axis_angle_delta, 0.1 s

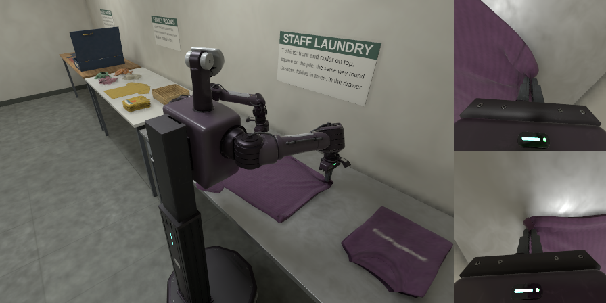R 616 -247 841, 7 0 -100, -100 5 -7, 4. L 651 243 848, 15 -6 -99, 94 30 13, 5. Base. Camera -429 -747 1693, 52 66 -54, 77 -64 -4

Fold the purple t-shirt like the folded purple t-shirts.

right position: -0.4 -0.1 0.5; rotation: -0.03 -1.00 0.02 2.2; gripper: 0.3
left position: -1.6 -0.2 2.1; rotation: 0.01 -1.00 -0.02 4.0; gripper: 0.2
base: 0.0 0.0 0.0
